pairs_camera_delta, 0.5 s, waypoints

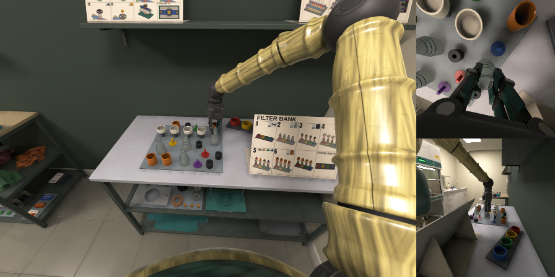R 38 -52 865, 0 76 64, 97 -14 17, 24. Base. Head -13 40. Camera 644, 0 -76 -64

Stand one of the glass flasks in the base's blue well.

position x=+170 y=-86 z=+49 rotation rx=-0.1 ry=+0.0 rz=+0.0 grip=-6 | base forward=+0 left=+0 turn_left=+0.0
